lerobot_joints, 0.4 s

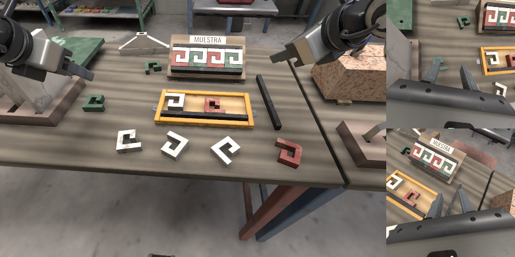R joints 50 38 -29 115 -131 86 0, 538 -170 168, 69 30 -66, 59 -75 28, 37. L joints 109 79 -103 122 -103 59 32, 471 297 135, 59 -16 -79, -26 -97 1, 48. Torso joints 360. Base. Camera 117 6 379, 64 5 -76, 7 -100 0
{"right_j1.pos": 50.1, "right_j2.pos": 38.1, "right_j3.pos": -28.9, "right_j4.pos": 115.3, "right_j5.pos": -131.3, "right_j6.pos": 86.2, "right_j7.pos": 0.1, "right_grip.pos": 34, "left_j1.pos": 108.5, "left_j2.pos": 79.2, "left_j3.pos": -102.8, "left_j4.pos": 122.1, "left_j5.pos": -103.2, "left_j6.pos": 59.4, "left_j7.pos": 32.4, "left_grip.pos": 43, "t1.pos": 360.4, "forward.pos": 0.0, "left.pos": 0.0, "turn_left.pos": 0.0}

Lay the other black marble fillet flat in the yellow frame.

{"right_j1.pos": 53.9, "right_j2.pos": 32.3, "right_j3.pos": -32.8, "right_j4.pos": 108.3, "right_j5.pos": -138.8, "right_j6.pos": 94.6, "right_j7.pos": 14.2, "right_grip.pos": 34, "left_j1.pos": 108.4, "left_j2.pos": 79.4, "left_j3.pos": -102.8, "left_j4.pos": 122.4, "left_j5.pos": -103.9, "left_j6.pos": 59.1, "left_j7.pos": 32.8, "left_grip.pos": 43, "t1.pos": 360.4, "forward.pos": 0.0, "left.pos": 0.0, "turn_left.pos": 0.0}
